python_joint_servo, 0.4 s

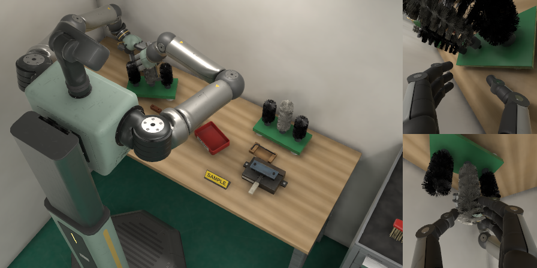R joints 80 14 -86 102 -57 -27 20, 527 161 209, 35 52 -78, -84 55 0, 44, tips 0 -30 145, 23 24 146, 0 32 147, -23 29 146. L joints 73 29 -116 30 -53 80 35, 603 243 77, -14 -85 -50, -41 51 -76, 64, tips 0 42 145, 23 -40 146, 0 -40 147, -23 -40 146. Torso joints 786. Base. Camera -534 -845 1696, 47 34 -81, 55 -83 -3
right.servo_j([1.388, 0.240, -1.498, 1.788, -0.996, -0.480, 0.342])
right.gripper.move(0.044)
right.move_thumb(0.000, -0.030, 0.145)
right.move_index(0.023, 0.024, 0.146)
right.move_middle(0.000, 0.032, 0.147)
right.move_ring(-0.023, 0.029, 0.146)
left.servo_j([1.280, 0.509, -2.021, 0.529, -0.929, 1.392, 0.604])
left.gripper.move(0.064)
left.move_thumb(0.000, 0.042, 0.145)
left.move_index(0.023, -0.040, 0.146)
left.move_middle(0.000, -0.040, 0.147)
left.move_ring(-0.023, -0.040, 0.146)
torso.move(0.786)
base.move(0.000, 0.000, 0.000)

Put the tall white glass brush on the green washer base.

right.servo_j([1.378, 0.240, -1.505, 1.782, -0.983, -0.486, 0.329])
right.gripper.move(0.029)
right.move_thumb(0.000, -0.010, 0.138)
right.move_index(0.023, 0.018, 0.144)
right.move_middle(0.000, 0.015, 0.143)
right.move_ring(-0.023, 0.018, 0.143)
